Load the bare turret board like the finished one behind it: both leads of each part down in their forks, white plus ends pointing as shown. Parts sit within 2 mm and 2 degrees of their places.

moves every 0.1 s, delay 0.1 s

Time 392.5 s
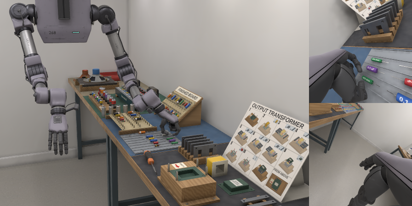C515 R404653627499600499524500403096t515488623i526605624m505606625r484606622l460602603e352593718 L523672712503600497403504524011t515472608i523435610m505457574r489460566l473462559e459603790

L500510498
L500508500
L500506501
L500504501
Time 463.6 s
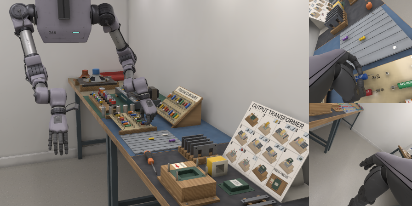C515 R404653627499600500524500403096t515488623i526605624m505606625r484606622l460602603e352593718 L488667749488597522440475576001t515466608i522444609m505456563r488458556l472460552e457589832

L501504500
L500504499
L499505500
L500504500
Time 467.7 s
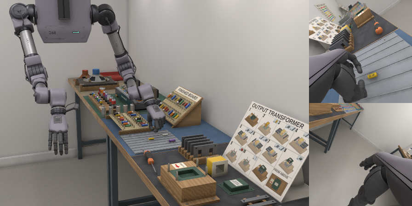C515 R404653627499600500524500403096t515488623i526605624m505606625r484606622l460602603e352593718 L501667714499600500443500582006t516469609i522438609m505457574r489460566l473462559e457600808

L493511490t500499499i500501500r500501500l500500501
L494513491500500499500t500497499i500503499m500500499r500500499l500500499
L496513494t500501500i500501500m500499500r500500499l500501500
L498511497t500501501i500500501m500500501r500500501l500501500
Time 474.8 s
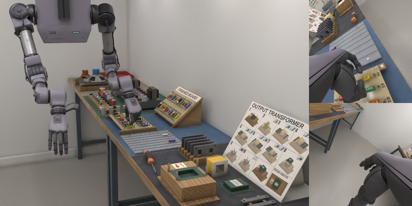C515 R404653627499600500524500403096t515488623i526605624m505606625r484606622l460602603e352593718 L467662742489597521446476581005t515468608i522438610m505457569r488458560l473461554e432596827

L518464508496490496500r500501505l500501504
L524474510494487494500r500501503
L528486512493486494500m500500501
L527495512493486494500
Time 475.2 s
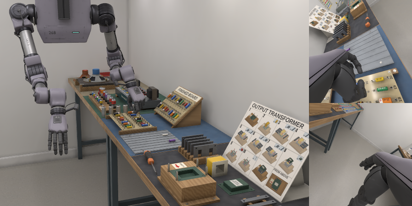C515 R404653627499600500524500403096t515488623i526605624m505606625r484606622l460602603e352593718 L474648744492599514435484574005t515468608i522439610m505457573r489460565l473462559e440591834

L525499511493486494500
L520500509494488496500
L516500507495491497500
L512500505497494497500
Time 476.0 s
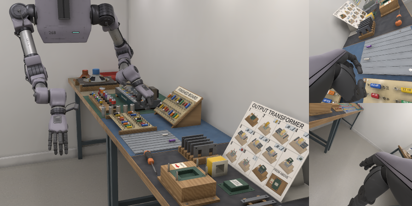C515 R404653627499600499524500403096t515488623i526605624m505606625r484606622l460602603e352593718 L488647750500600500417500555005t515468608i522439610m505457574r489460566l473462560e452581843

L500500500
hold
hold
hold
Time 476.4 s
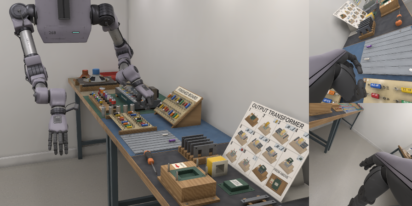C515 R404653627499600499524500403096t515488623i526605624m505606625r484606622l460602603e352593718 L488647750500600500417500555005t515468608i522439610m505457574r489460566l473462560e452581843

hold
hold
hold
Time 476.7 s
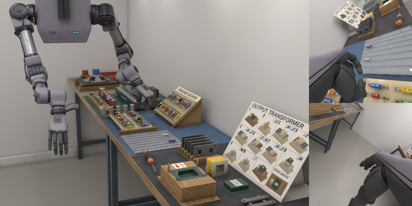C515 R404653627499600499524500403096t515488623i526605624m505606625r484606622l460602603e352593718 L488647750500600500417500555005t515468608i522439610m505457574r489460566l473462560e452581843

hold
hold
hold
hold
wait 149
done
